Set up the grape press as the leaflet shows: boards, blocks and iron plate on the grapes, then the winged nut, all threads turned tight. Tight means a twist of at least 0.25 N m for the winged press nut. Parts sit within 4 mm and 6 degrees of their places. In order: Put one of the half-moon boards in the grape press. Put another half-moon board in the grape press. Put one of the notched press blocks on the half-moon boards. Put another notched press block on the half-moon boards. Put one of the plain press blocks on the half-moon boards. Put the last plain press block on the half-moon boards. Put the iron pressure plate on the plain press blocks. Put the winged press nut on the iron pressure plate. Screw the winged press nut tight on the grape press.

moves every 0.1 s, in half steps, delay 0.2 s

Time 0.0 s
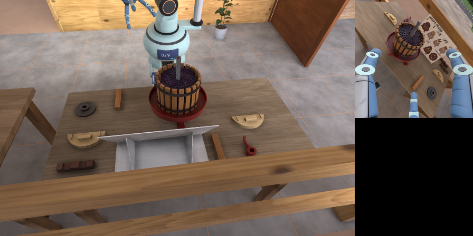C550 R453600499540561431416494446142t500418647i571541647m429541647e499516559

hold
B504498500
B514494500
B528488500
B540483500
B549478501
B553476501
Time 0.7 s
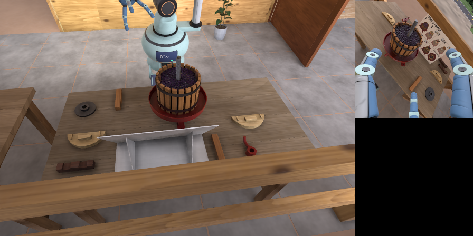C550 R450600489540561431416494446142t500418647i571541647m429541647e495516548

B553477500
B549479500
B540482501
B530487501
B516493500
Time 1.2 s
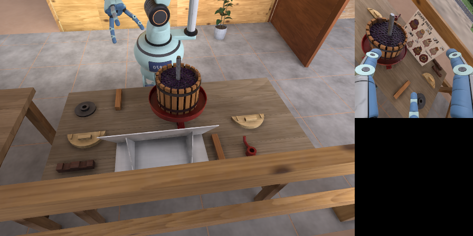C550 R441601459540561432416494446142t500418647i571541647m429541647e486516520

hold
hold
hold
hold
hold
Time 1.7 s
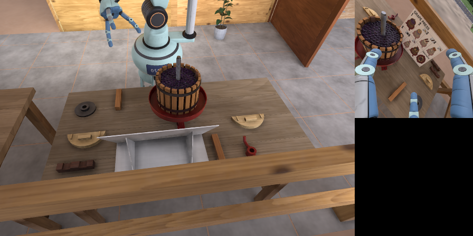C550 R439600456540561431416494446142t500418647i571541647m429541647e485516516

hold
hold
hold
hold
R499502494531490493500t500511500i491495500m509495500
R495504489561484488500t500512500i490494500m510494500
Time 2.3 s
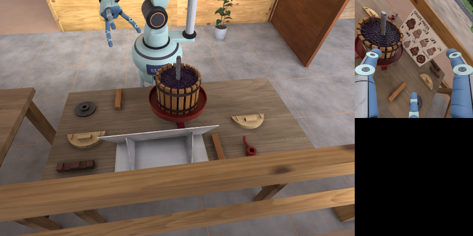C550 R439600456540561431416494446142t500418647i571541647m429541647e485516516

R490508484563492498500t500511500i490495500m510495500
R490514482552504511500t500507499i491495499m509495499
R491520477544514523500t500506500i491495500m509495500
R488526472542520531500t500505500i491494500m509494500
R484532467535528535500t500506500i490494500m510494500
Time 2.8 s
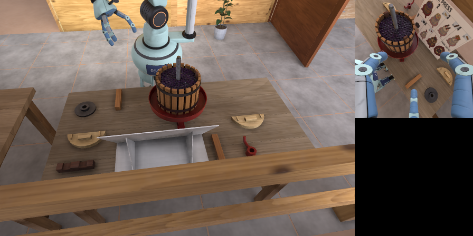C550 R437604453542585468418520447117t500433647i557533647m443533647e477515516

R481536463525534539500t500507500i490494500m510494500
R477544460516540544500t500508500i490495500m510494500
R473552453505548542500t500508500i490494500m510494500
R468562448489554531500t500508500i490494500m510494500
R465568444474556520500t500508500i490494500m510494500
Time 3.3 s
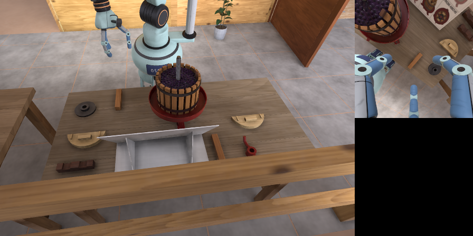C550 R431614444502599486402498478089t500443647i543525647m457525647e473515515

R461570445464554512500t500508500i495497500m505498500
R461570447461552507500t500511500i495497500m505497500
R462570449459550501500t500512500
R459572448456550498500t500502500i495497499m505497499
R457572448457548493500t500509498i486492496m514492496
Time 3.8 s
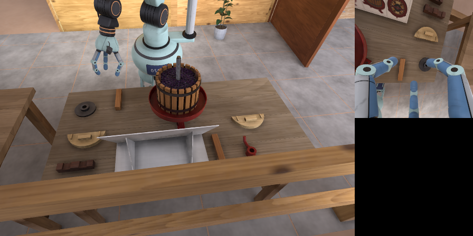C550 R420633427477591467406487531064t500456647i533519647m467519647e466518501

R457574446456548487500t500504499i496498499m504498499
R455574445457548483500t500512498i491495497m509495497
R455574445461546480500t500500501i507504502m493504502
R453574447464544477500
R456572449468542475500
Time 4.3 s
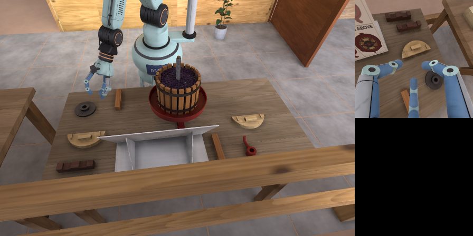C550 R409651410467578446429517568041t500468645i523513644m477513644e453530477

R458566452472538476500
R464556459479532478500i502501500m498501500
R469546470483528481500
R474536477488522484500
R482524486491514490500
